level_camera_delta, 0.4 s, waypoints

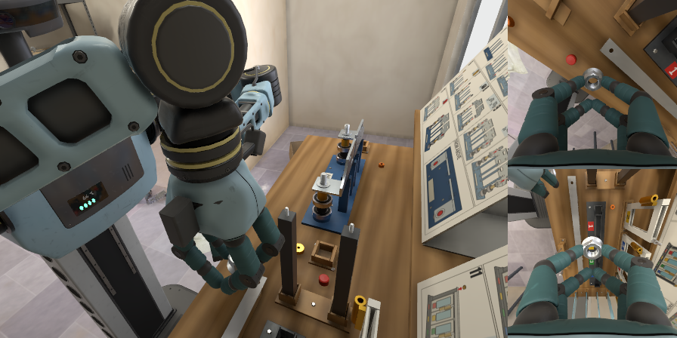R -48 243 181, 0 100 0, 89 0 -45, 19, tips 19 -17 131, 19 18 131, -19 7 128, -19 -7 128. L -98 443 372, 0 100 -1, 20 -1 -98, 18, tips 18 18 130, 19 -16 130, -19 -5 127, -19 6 127. Base. Camera 543, -5 55 83, 100 10 0

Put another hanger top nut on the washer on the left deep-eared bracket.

R500500501500500500485t500506498i500490496m500500499r500500501 L595446600501463501485t500488496i500519492m500507497r500493497
